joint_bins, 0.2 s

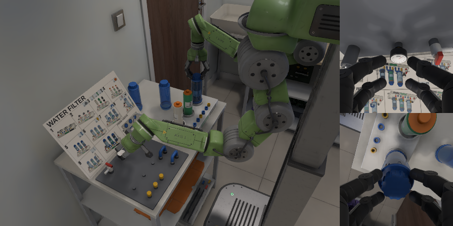R joints 0 -36 89 62 119 150 95, 432 -194 207, 1 1 -100, 92 40 1, 37, tips 19 -26 147, 18 27 147, -18 26 146, -18 -26 146. L joints 21 -20 35 90 44 -89 -95, 527 288 106, 56 -10 -82, 18 98 0, 28, tips 18 22 147, 18 -22 147, -18 -22 147, -18 22 147. Torso joints 812. Base. Camera -12 793 912, 40 -64 -66, -87 -49 -5

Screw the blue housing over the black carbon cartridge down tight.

128 127 130 128 129 128 41 76 128 128 128 128 128 128 128 128 128 128 128 128 128 126 132 126 128 128 128 58 128 128 128 128 128 128 128 128 128 128 128 128 127 128 128 128
